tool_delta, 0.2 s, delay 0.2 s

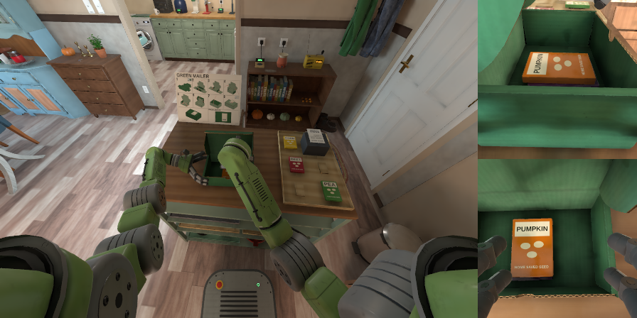R -4 550 431, 3 84 54, 100 0 -6, 92, tips 18 -54 147, 18 54 147, -18 54 147, -18 -54 147. L -142 637 471, 95 30 -5, -6 0 -100, 126, tips 18 81 138, 18 -86 137, -18 -81 140, -18 79 141. Base. Head 0 50. Camera 1579, 0 77 64, 100 0 0

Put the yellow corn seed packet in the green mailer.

R498594495499499500501t500501500i500500500m500500500r500500500 L497500501500498500500t500482507i500527510m500573504r501428503 B500500500 E500500
